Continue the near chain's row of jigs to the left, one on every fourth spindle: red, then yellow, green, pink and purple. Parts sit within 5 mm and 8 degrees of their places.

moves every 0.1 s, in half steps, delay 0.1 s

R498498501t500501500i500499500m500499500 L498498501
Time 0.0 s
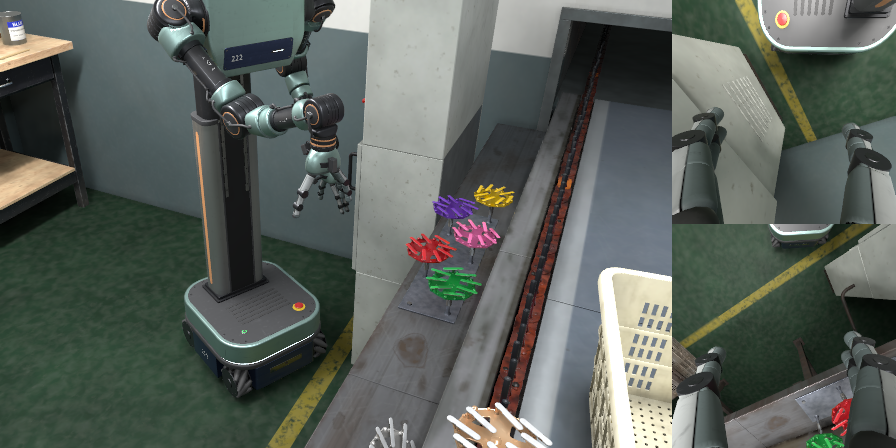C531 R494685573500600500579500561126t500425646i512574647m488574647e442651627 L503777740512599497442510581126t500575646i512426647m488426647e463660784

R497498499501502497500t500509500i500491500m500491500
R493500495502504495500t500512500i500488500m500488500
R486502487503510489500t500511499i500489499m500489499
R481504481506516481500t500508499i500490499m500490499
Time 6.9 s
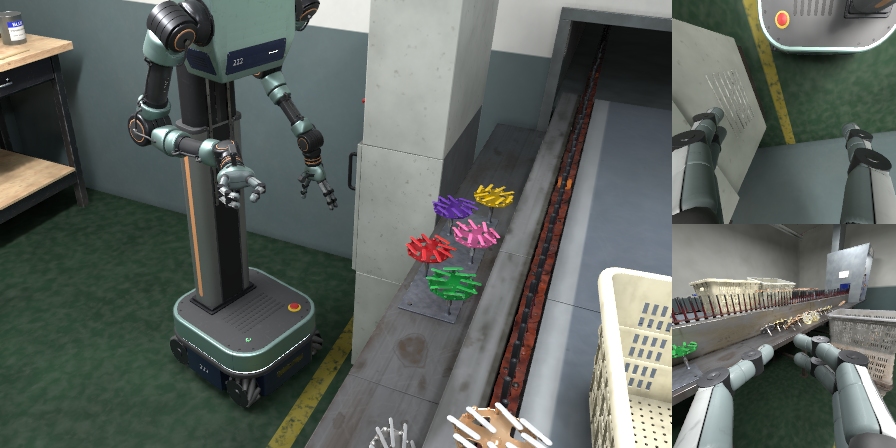C531 R456673554534500406406500466022t500480646i512519647m488519647e372674652 L487777745512599500422510562126t500575646i512426647m488426647e434660775

B515469585
B514469584
B514470584
B514470583
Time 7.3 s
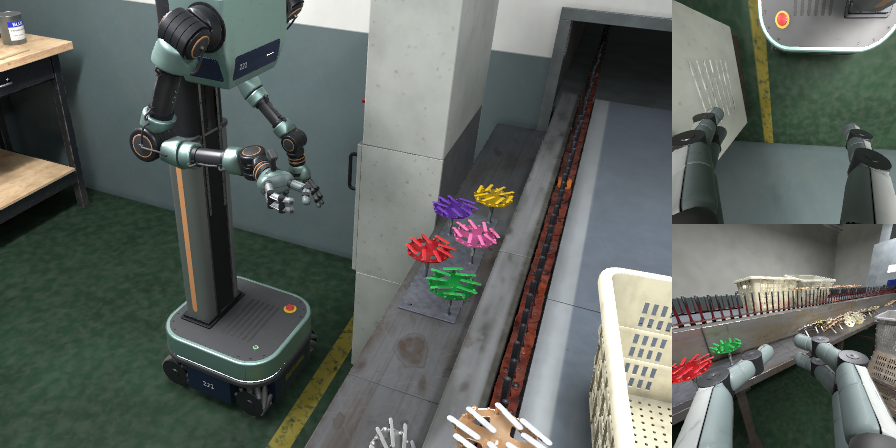C531 R487673553555500417417500445022t500480646i512519647m488519647e383674628 L472777745512599503410510542126t500575646i512426647m488426647e413660762

B514471580
B513472578
B512475571
B511477564
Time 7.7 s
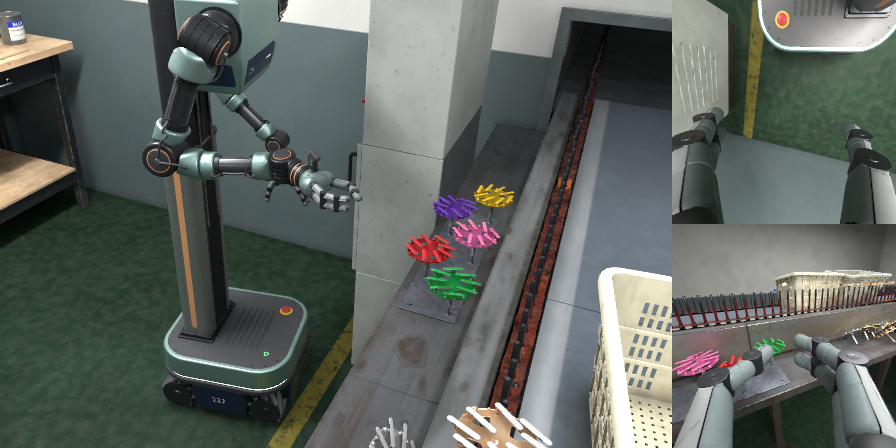C531 R516673559573500431431500427022t500480646i512519647m488519647e397674609 L458777742511599505403510521126t500575646i512426647m488426647e397660747

B509480555
B507483547
B506486537
B504490526
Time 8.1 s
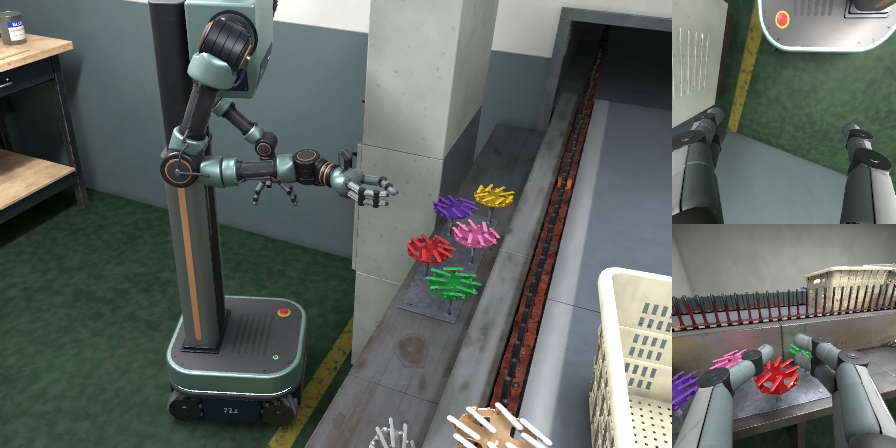C531 R535673566582500443443500418022t500480646i512519647m488519647e408674598 L449777739510599507401510506126t500575646i512426647m488426647e389660735

B502494516
hold
hold
hold
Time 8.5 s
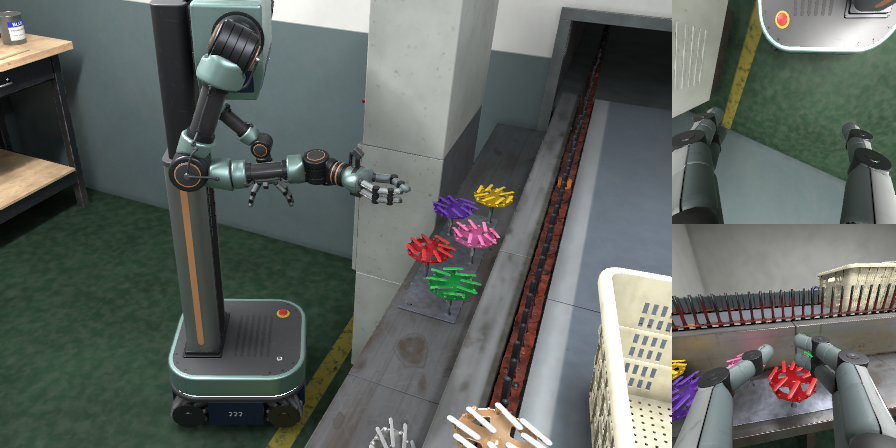C531 R539673569584500446446500416022t500480646i512519647m488519647e411674596 L447777738510599508400510502126t500575646i512426647m488426647e388660732

hold
hold
R501512497
R499528498
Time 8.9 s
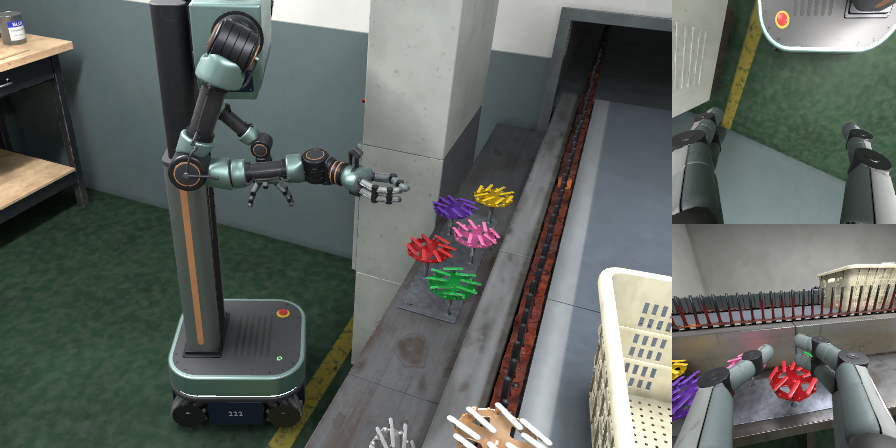C531 R539673569584500446446500416022t500480646i512519647m488519647e411674597 L447777738510599507400510502126t500575646i512426647m488426647e388660733

R499554498
R496576497
R497596495
R497604495
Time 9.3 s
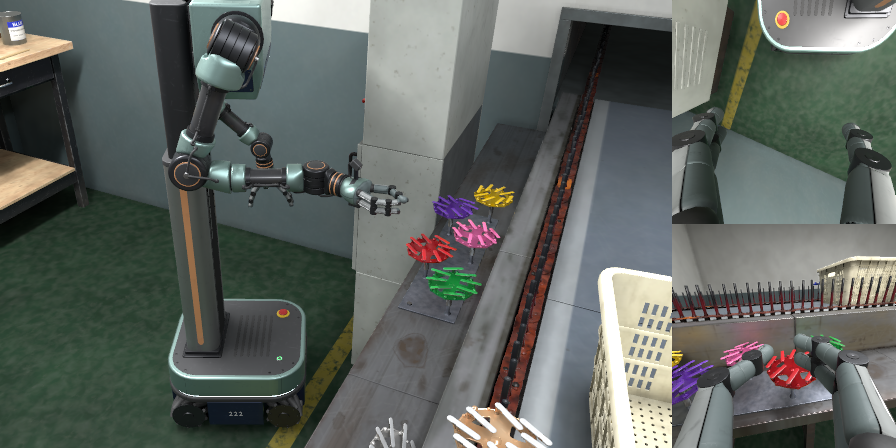C531 R539683568584500446446500416022t500480646i512519647m488519647e411674597 L447777738510599507401510502126t500575646i512426647m488426647e388660733

R497606495
R495598496
R498576496
R499552498
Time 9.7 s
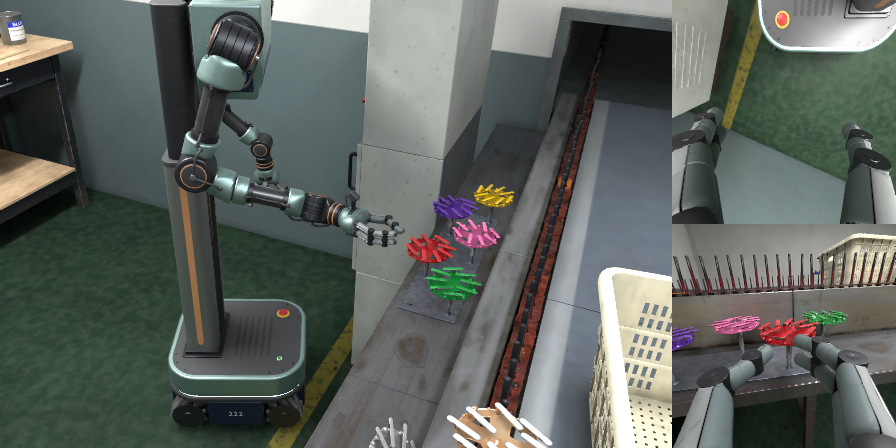C531 R538704567584499446446500416022t500480646i512519647m488519647e415676598 L447777738510599507400510502126t500575646i512426647m488426647e388660733

R499530498
R497520499
R500510500
R500504500
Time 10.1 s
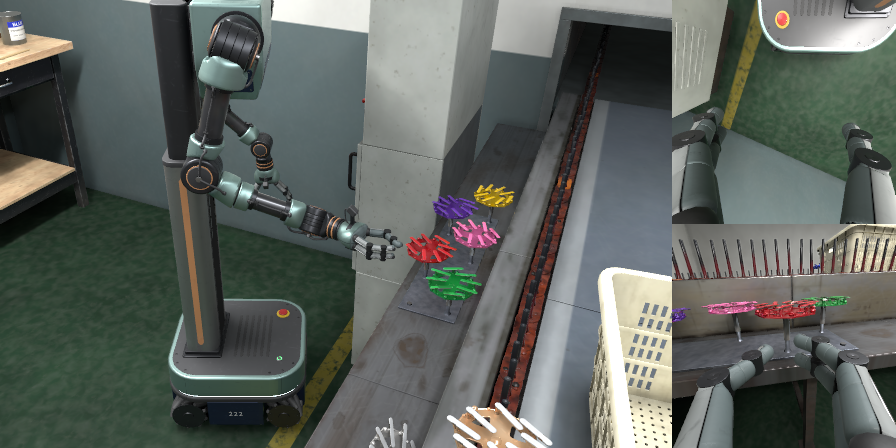C531 R538713567584500446446500416022t500480646i512519647m488519647e418677598 L447777738510599507400510502126t500575646i512426647m488426647e388660733

hold
hold
R508500494500502500500
R520502485
R537504472
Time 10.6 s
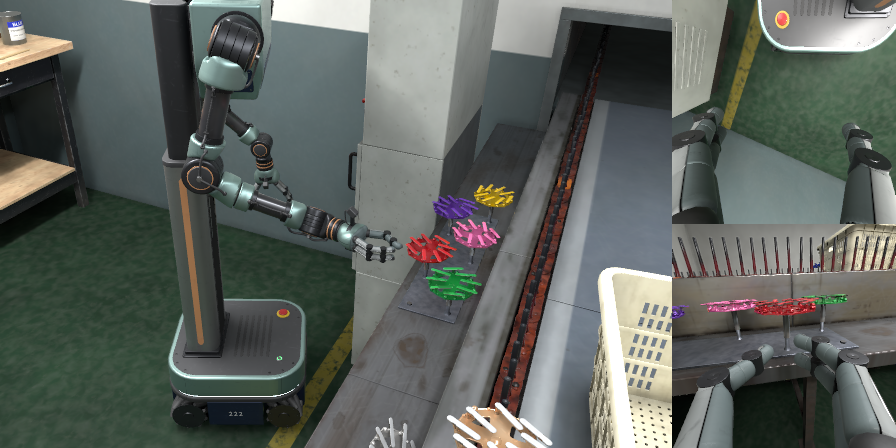C531 R539713566584500446446500416022t500480646i512519647m488519647e420677597 L447777738510599507401510502126t500575646i512426647m488426647e388660733

R550506461501500502500
R558504455
R560502458
R547502469
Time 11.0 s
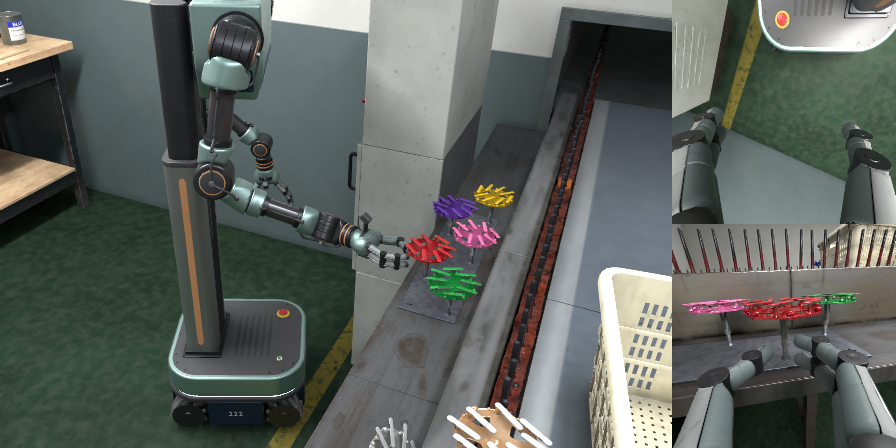C531 R549714558584500446446500416022t500480646i512519647m488519647e431679591 L447777738510599507400510502126t500575646i512426647m488426647e388660733

R532500479
R518500486
R510498493
R504500495
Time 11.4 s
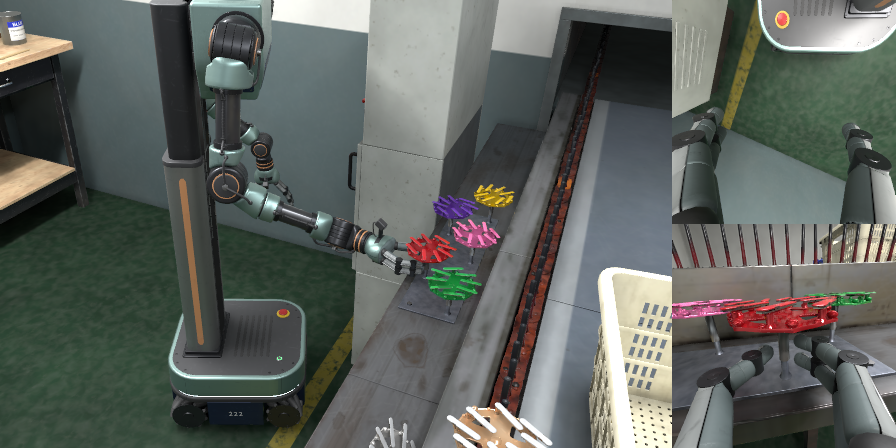C531 R555715554584500446446500416022t500480646i512519647m488519647e436679589 L447777738510599507400510502126t500575646i512426647m488426647e388660733

R504498498
R502498499
hold
hold
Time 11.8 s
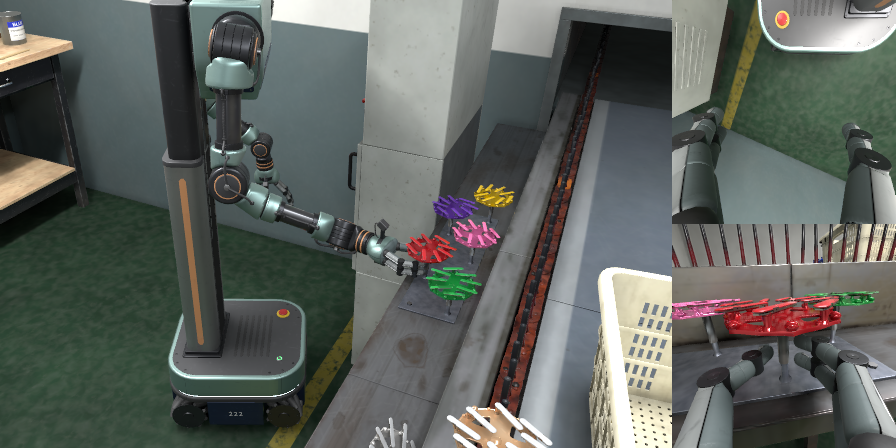C531 R556715554584500446446500416022t500480646i512519647m488519647e436679589 L447777738510599507400510502126t500575646i512426647m488426647e388660733

hold
hold
R498498501
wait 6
R500496500t500506500i500495500m500495500
R502492499
Rt500506500i500495500m500495500
R500494500t500506500i500494500m500494500
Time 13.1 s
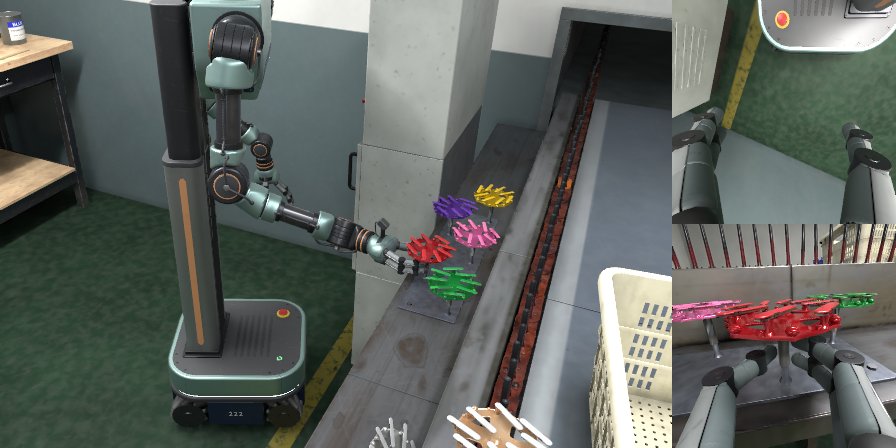C531 R556714554584500446446500416013t500485646i512515647m488515647e436679589 L447777738510599507400510502126t500575646i512426647m488426647e388660733

Rt500501500i500494500m500494500
R500496500t500503499i500497499m500497499
R500494500t500510496i500494497m500494497
Rt500516493i500491495m500491495
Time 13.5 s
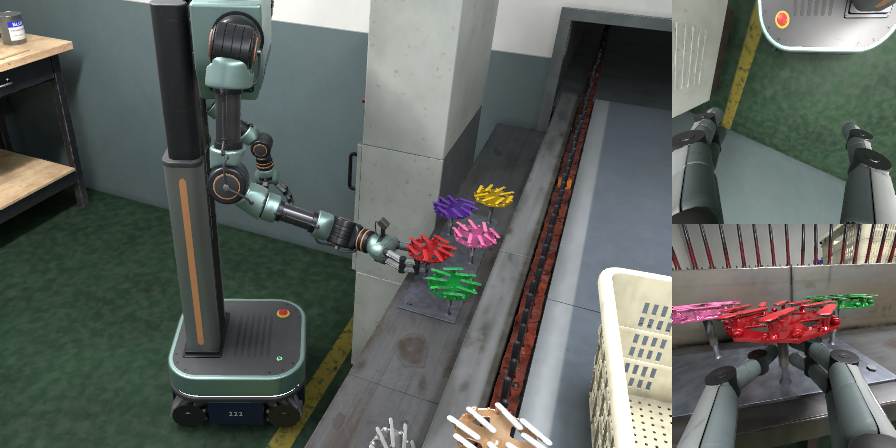C531 R556713554584500446446500416009t500486646i512512647m488512647e435679589 L447777738510599507400510502126t500575646i512426647m488426647e388660733

R500494500t500516492i500489495m500489495
R500494500t500516493i500488495m500488495
R498488501
R498482501m500487495
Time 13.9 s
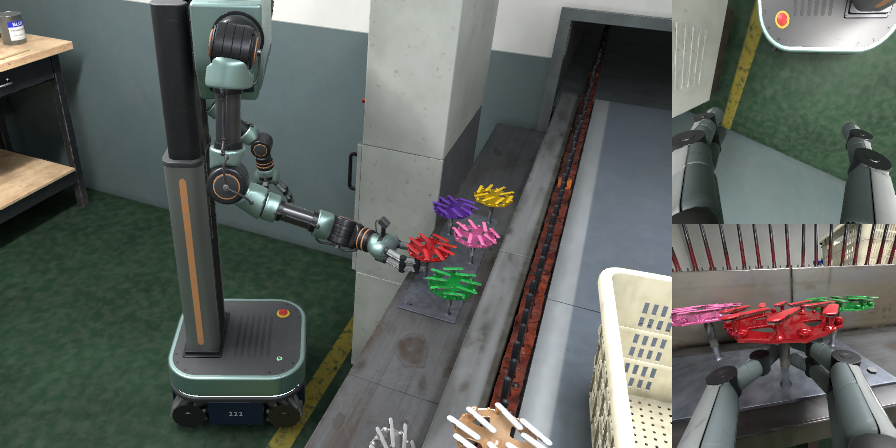C531 R556713554584500446446500416007t500488645i512513647m488513647e435679589 L447777738510599507400510502126t500575646i512426647m488426647e388660733

R498476501
R498470501
R498472501
R500476500
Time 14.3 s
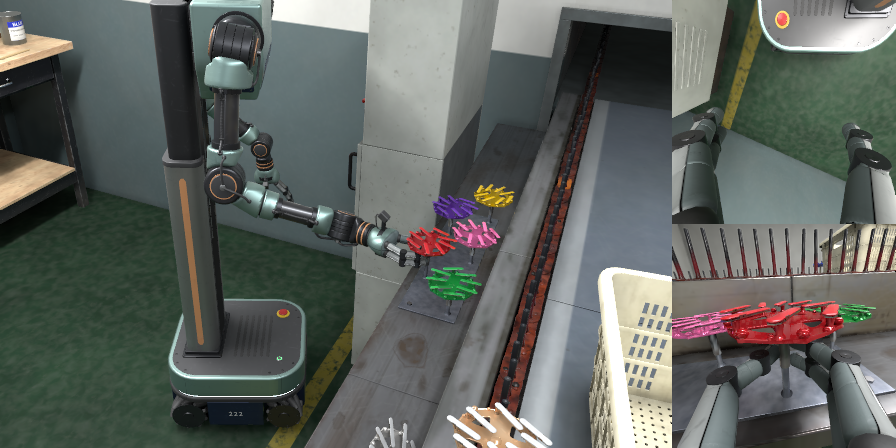C531 R556707554584501446446500416007t500488645i512513647m488512647e433678587 L447777738510599507400510502126t500575646i512426647m488426647e388660733

R500486500
R498492501
hold
hold
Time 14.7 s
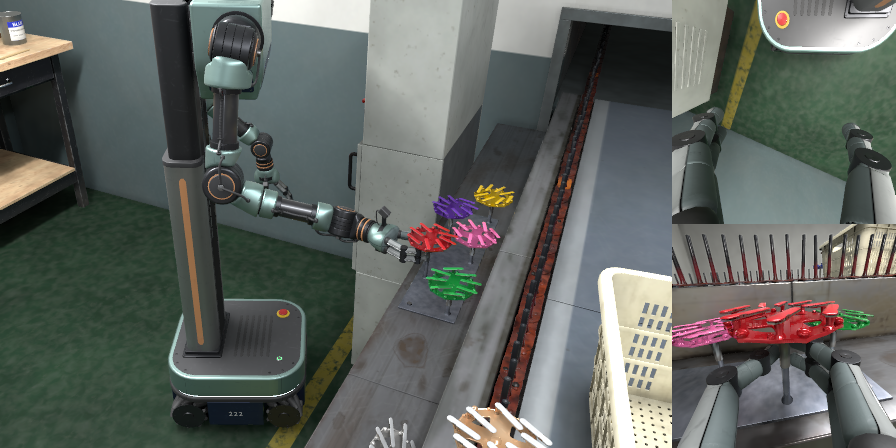C531 R556706554584500446446500416007t500488645i512513647m488512647e433678587 L447777738510599507400510502126t500575646i512426647m488426647e388660733

R500486500
R500472500
R498452501
R497436499
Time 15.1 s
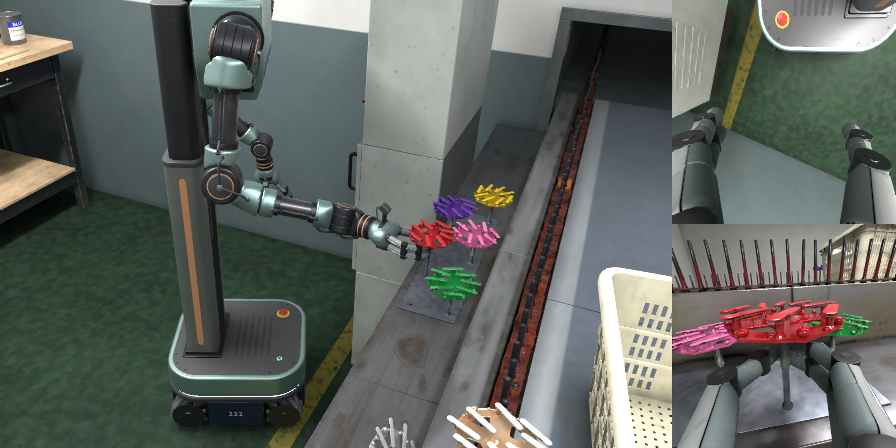C531 R556702554584501446446500416007t500488645i512513647m488513647e432678586 L447777738510599507400510502126t500575646i512426647m488426647e388660733

R499420494
R502414490
R503406483
R504400478
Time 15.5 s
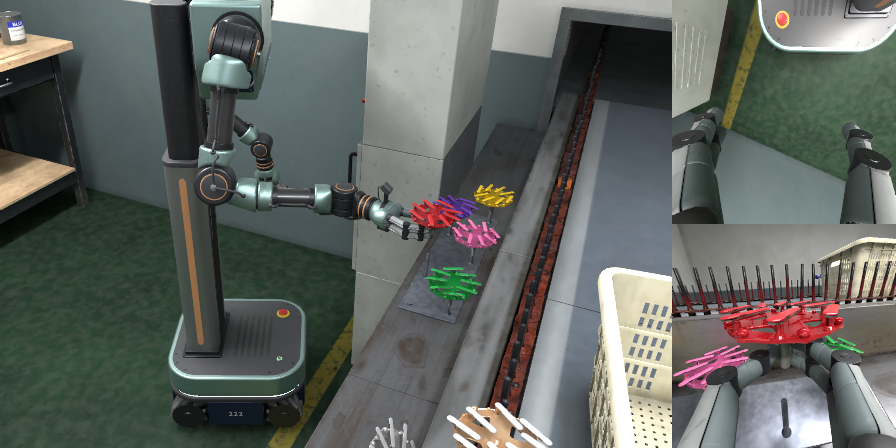C531 R557684552584501446446500416007t500488645i512513647m488513647e429676578 L447777738510599507400510502126t500575646i512426647m488426647e388660733

R502396474499500498500
R502398474
R502402474
R503412476
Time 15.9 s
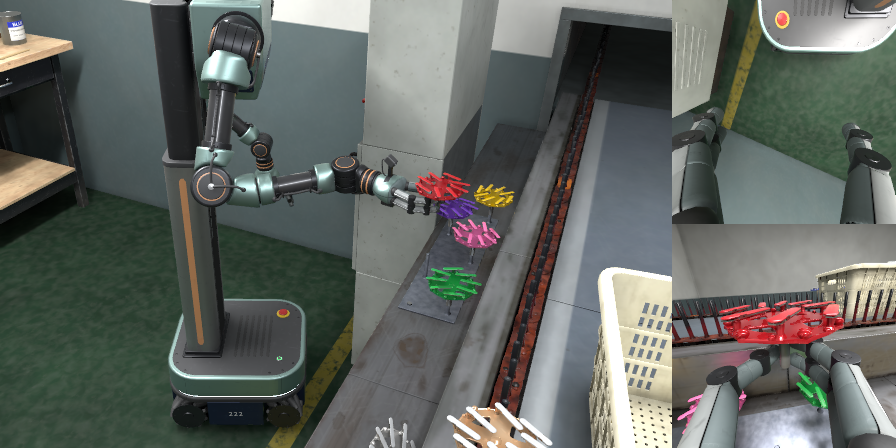C531 R557664546584500446446500416007t500488645i512513647m488513647e431669562 L447777738510599508400510502126t500575646i512426647m488426647e388660733

R503430483497498499500
R502454490
R499470494
R499480498
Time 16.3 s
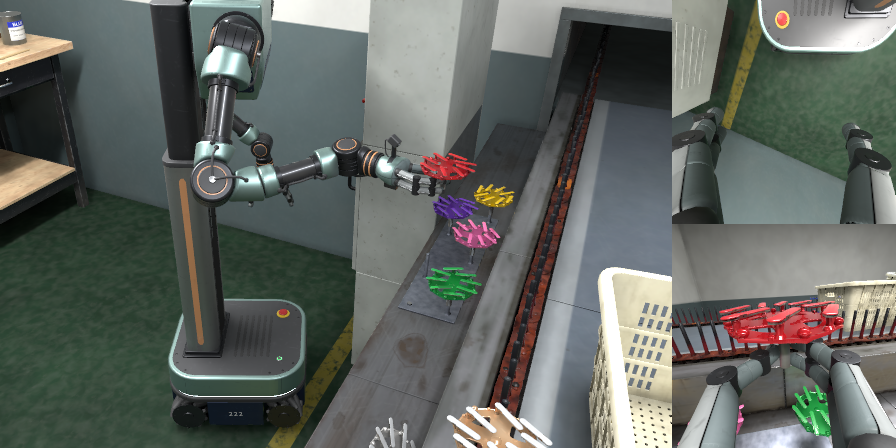C531 R558653543585500447447500415007t500488645i512513647m488513647e433661551 L447777738510599508400510502126t500575646i512426647m488426647e388660733

R499488498
R500492500
hold
hold
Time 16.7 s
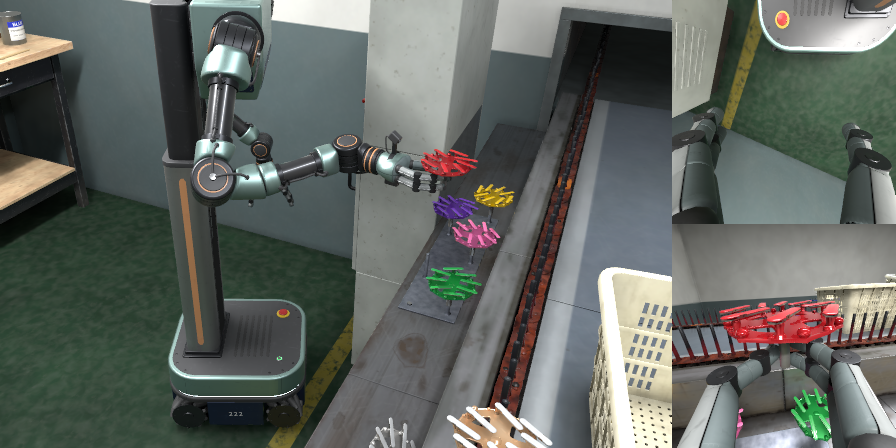C531 R558652543585499447447500415007t500488645i512513647m488513647e434660549 L447777738510599508400510502126t500575646i512426647m488426647e388660733

hold
hold
R499496503
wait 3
B500498500
B500491499
R498498501 B501481498
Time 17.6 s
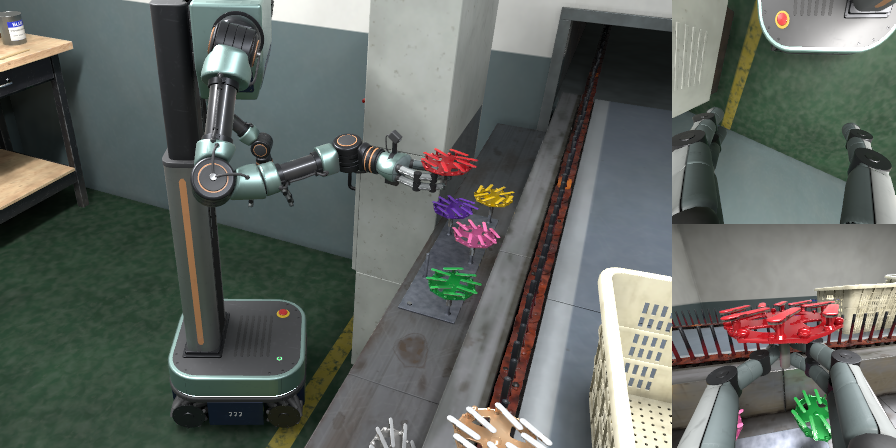C531 R558651543585499447447499415007t500488645i512513647m488513647e434660548 L447777737510599507400510502126t500575646i512426647m488426647e388660731

B502470497
B502461496
B502451494
B502444493
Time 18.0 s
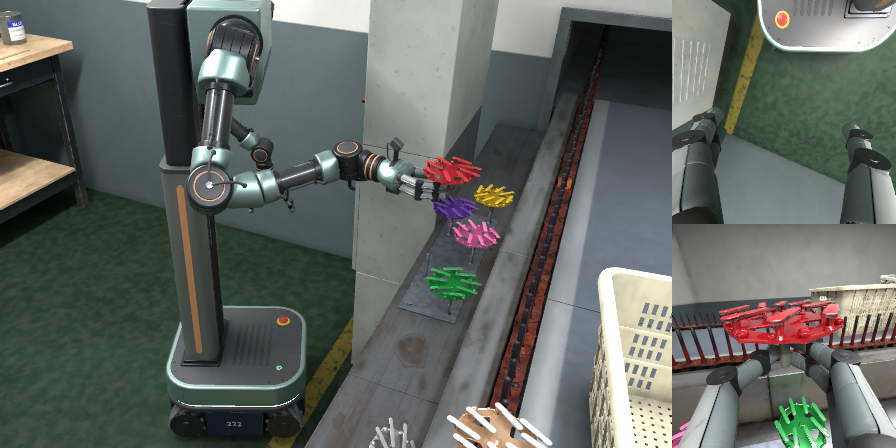C531 R557652526584499446446499416007t500488645i512513647m488513647e433660534 L449777722510599507401510503126t500575646i512426647m488426647e390660717

B503437493
B503433493
B503429493
B503429492
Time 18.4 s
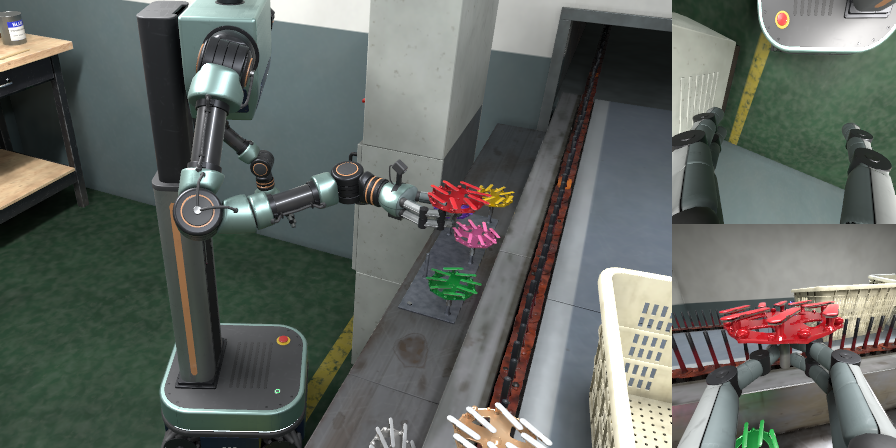C531 R556652496583499444444500417007t500488645i512513647m488513647e432660507 L451777694510599507401510505126t500575646i512426647m488426647e392660691

B504426492
B503429492
B503430492
B503435493
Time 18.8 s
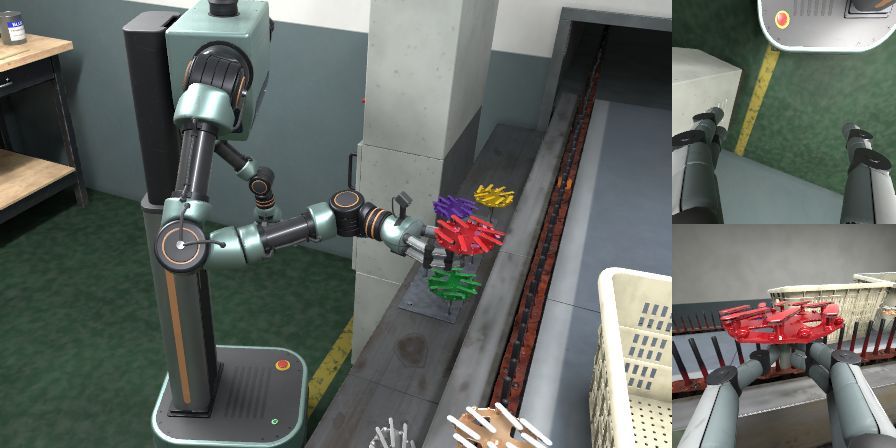C531 R554652463582499442442500418007t500488645i512513647m488513647e430660477 L454777664510599507401510507126t500575646i512426647m488426647e394660662

B503441493
R499494507500500500500 B502447494
B502455495
B502465497
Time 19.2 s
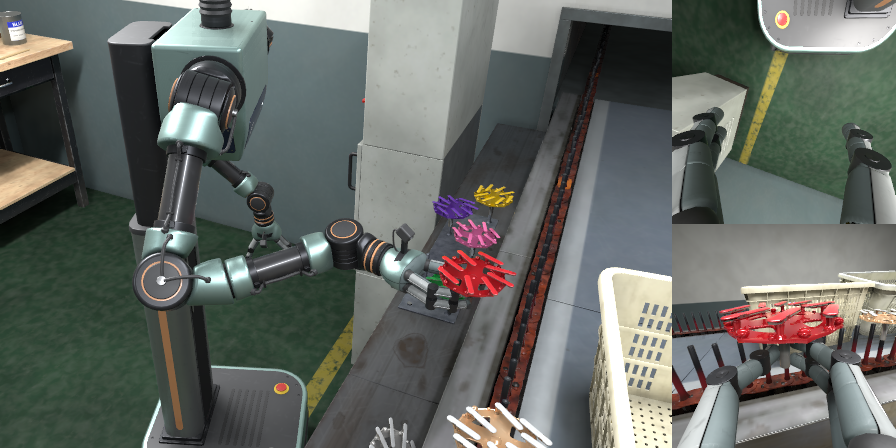C531 R552652441581500441441500419007t500488645i512513647m488513647e428660459 L455777643510599507401510509126t500575646i512426647m488426647e395660644

B501474497
B501484498
hold
hold
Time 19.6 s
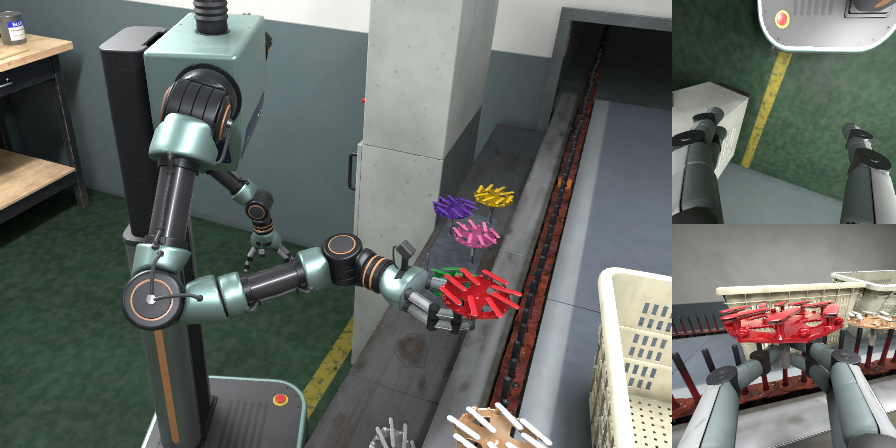C531 R551652430580500440440500420007t500488645i512513647m488513647e427660447 L456777633510599507401510510126t500575646i512426647m488426647e396660633

hold
hold
hold
hold
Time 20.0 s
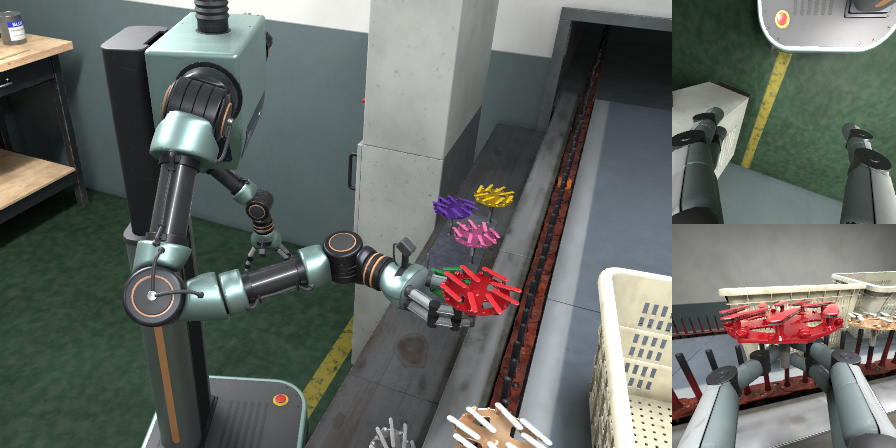C531 R551652431580500440440500420007t500488645i512513647m488513647e427660447 L456777634510599507401510510126t500575646i512426647m488426647e396660633

hold
R499498503
hold
Rt500514494i500487495
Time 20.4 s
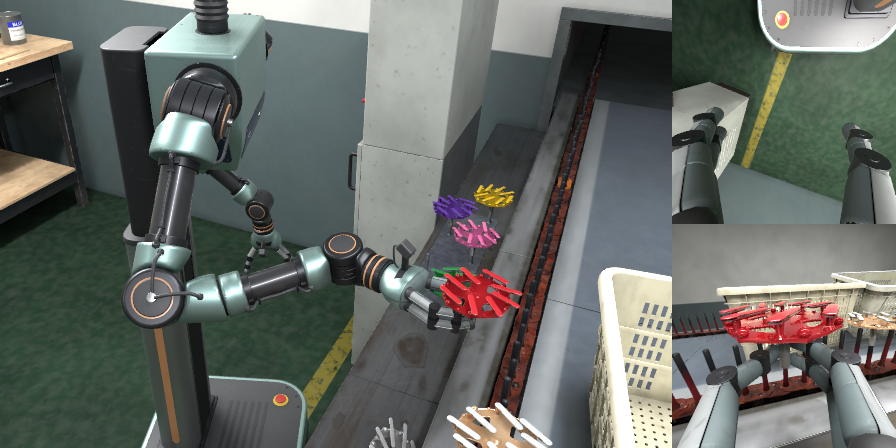C531 R551652431580500440440500420007t500488645i512513647m488513647e427660447 L456777634510599507401510510126t500575646i512426647m488426647e396660633

hold
R502496495
R506492486
R516486469
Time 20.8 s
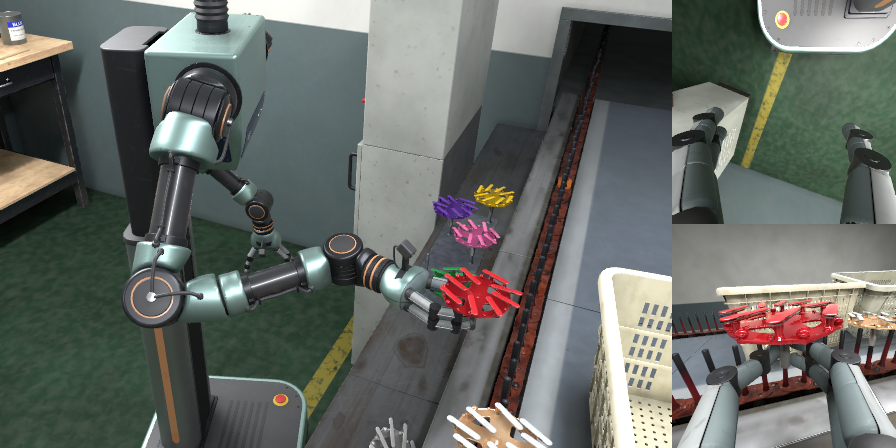C531 R551652430580500440440500420007t500488645i512512647m488512647e427659447 L455777634510599507401510510126t500575646i512426647m488426647e396660633

R525480451
R532478439
R531476437
R525480449
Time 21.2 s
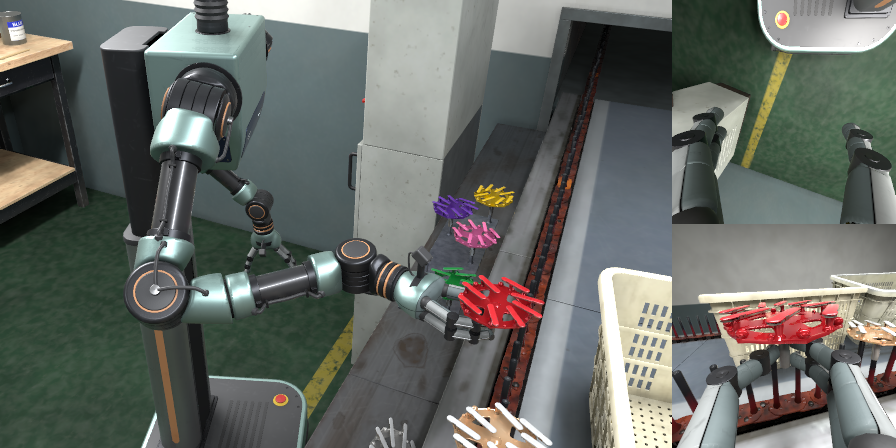C531 R557648418580500440440500420007t500488645i512512647m488512647e433650437 L456777634510599507401510510126t500575646i512426647m488426647e396660633

R516484465
R508490480
R503490489
R502494495
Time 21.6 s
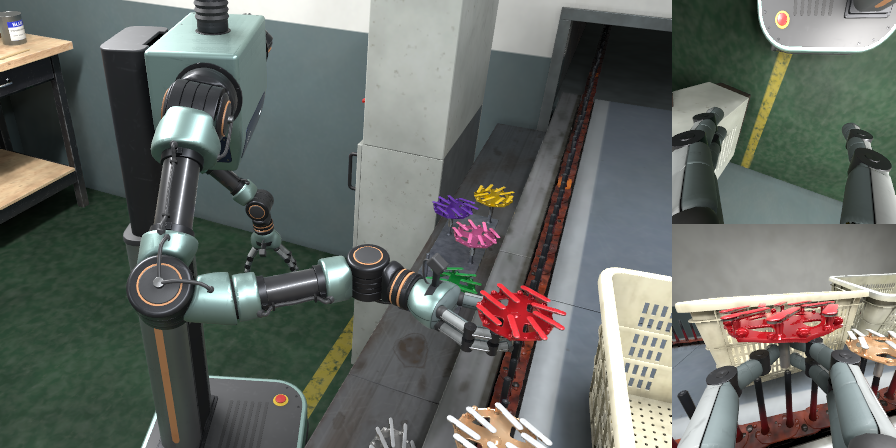C531 R560646413580500440440500420007t500488645i512512647m488512647e435647434 L456777634510599507401510510126t500575646i512426647m488426647e396660633

R502494499
hold
R499496503
hold
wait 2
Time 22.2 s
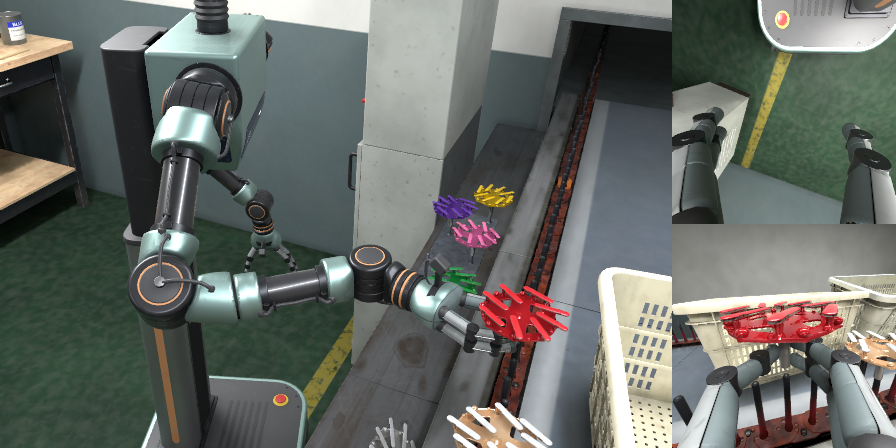C531 R560646412580500440440500420007t500488645i512512647m488512647e435646434 L456777634510599507401510510126t500575646i512426647m488426647e396660633

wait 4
R500504500
R502512499
R502518499
R500520500
R502514499
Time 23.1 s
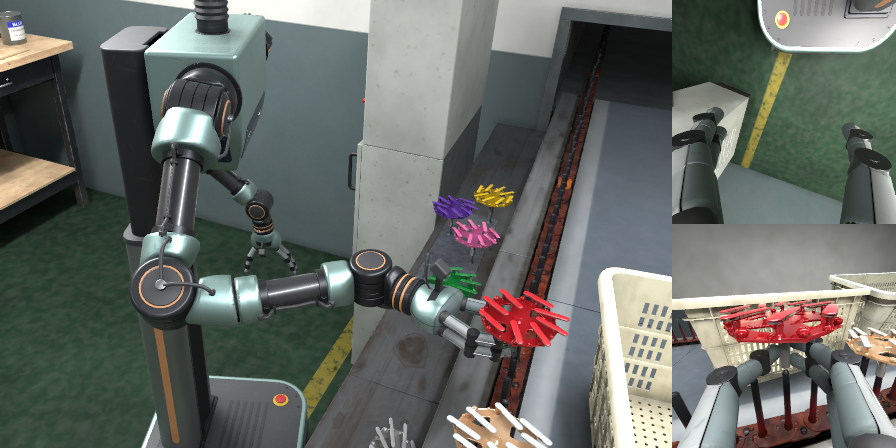C531 R561648412580500440440500420007t500488645i512512647m488512647e435649436 L456777634510599507401510510126t500575646i512426647m488426647e396660633

R504506498
R505502497
R505502497
R504500500
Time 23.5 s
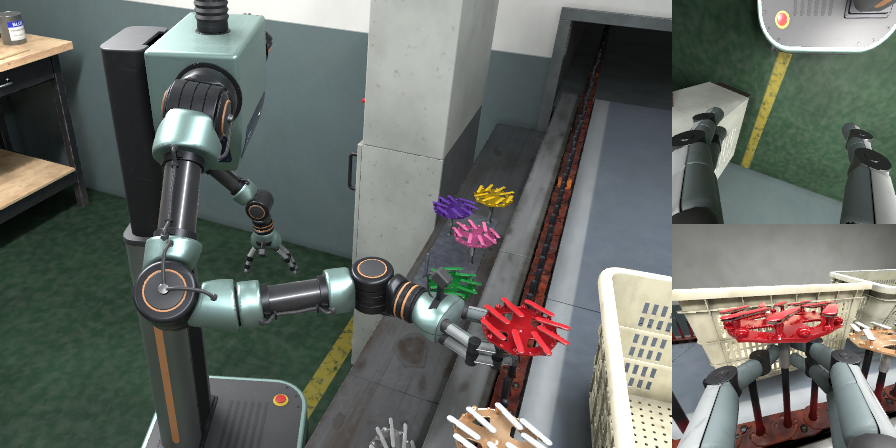C531 R562651411580500440440500420007t500488645i512512647m488512647e436652438 L456777634510599507401510510126t500575646i512426647m488426647e396660633

R503500501
R498502501
R496504502
R497506504
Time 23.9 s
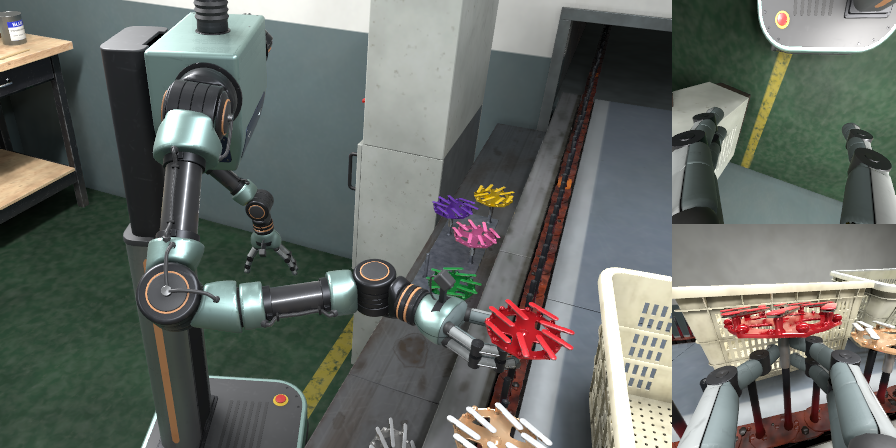C531 R562652410580500440440500420007t500488645i512512647m488512647e436653439 L456777634510599507401510510126t500575646i512426647m488426647e396660633

R499504503
hold
R497498504
hold
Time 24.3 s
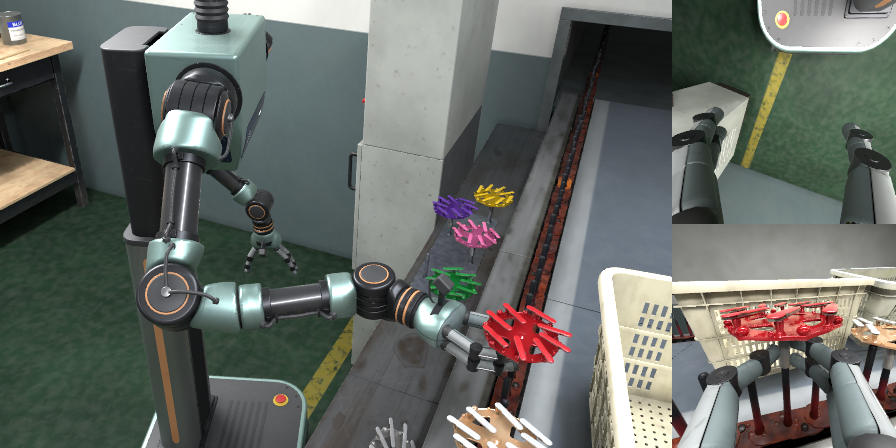C531 R562653410580500440440500420007t500488645i512512647m488512647e436653439 L456777634510599507401510510126t500575646i512426647m488426647e396660633

hold
R499506503
R499516503
R499526503
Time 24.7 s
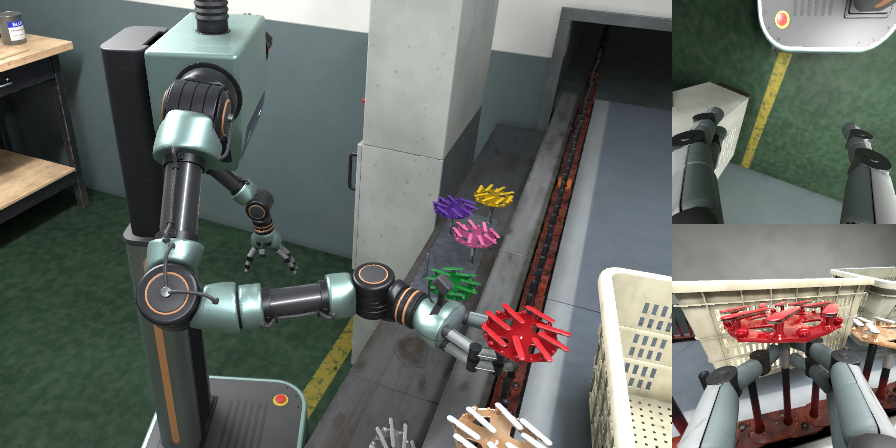C531 R562654411580500440440500420007t500488645i512512647m488512647e436655441 L456777634510599507401510510126t500575646i512426647m488426647e396660633

R499530503
R497532504
R497524504
R499512503
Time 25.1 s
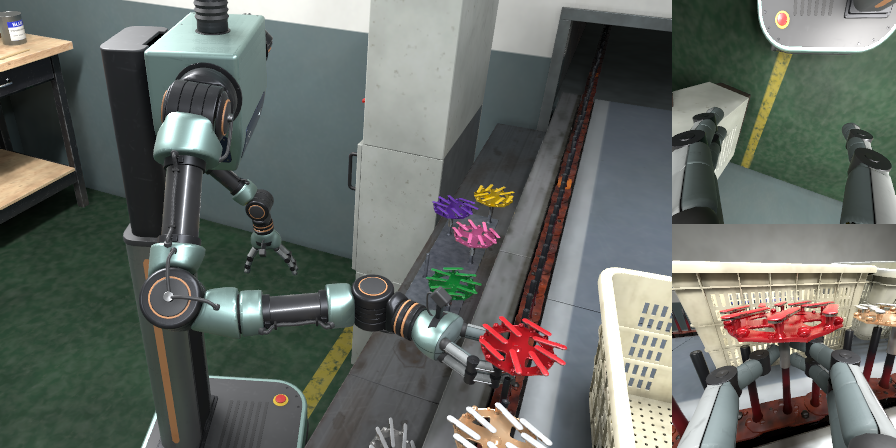C531 R562661411580500440440500420008t500488645i512512647m488512647e436659444 L456777634510599507401510510126t500575646i512426647m488426647e396660633

hold
hold
hold
hold
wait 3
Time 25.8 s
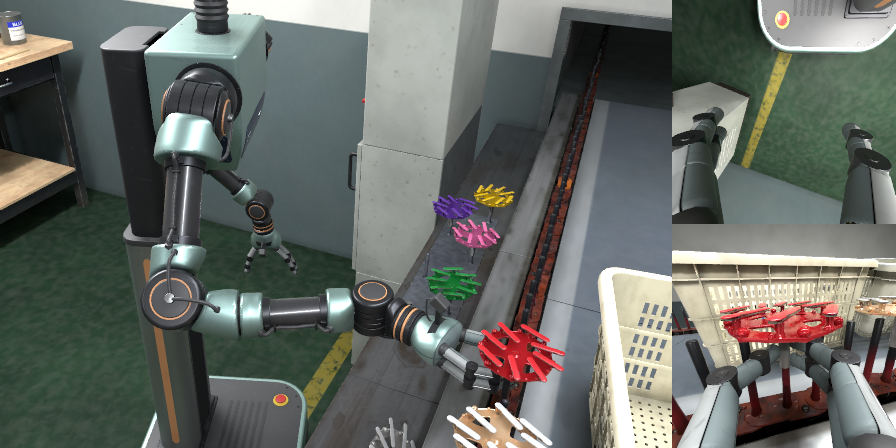C531 R562662411580500440440500420007t500488645i512512647m488512647e436659445 L456777634510599507401510510126t500575646i512426647m488426647e396660633

Rt500507497i500493497m500493497
R499498503t500499500i500499500m500499500
Rt500498500i500501500m500501500
R499500503t500498500i500503500m500503500
R499500503t500497500i500504500m500504500
